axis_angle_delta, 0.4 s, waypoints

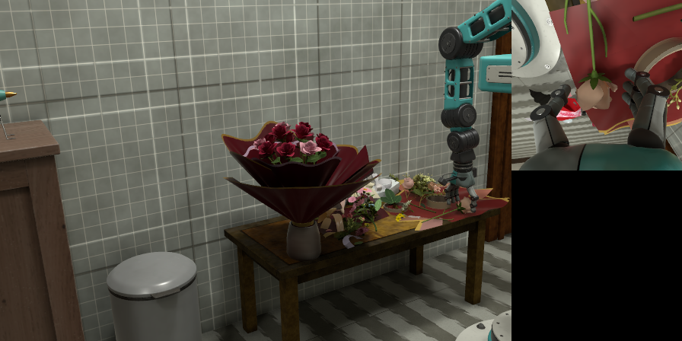R 371 -79 36, 5 -13 -99, 99 -9 6, 73, tips 0 -45 122, 19 44 124, 0 43 124, -19 44 123. Camera -714 1235 604, 86 -43 -25, -46 -89 -6

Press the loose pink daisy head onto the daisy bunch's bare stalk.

position: 0.0 0.0 0.0; rotation: -0.16 -0.99 0.02 0.1; gripper: 5.9; thumb: 0.0 1.0 0.0; index: 0.0 -0.7 0.0; middle: 0.0 -0.7 0.0; ring: 0.0 -0.8 0.0
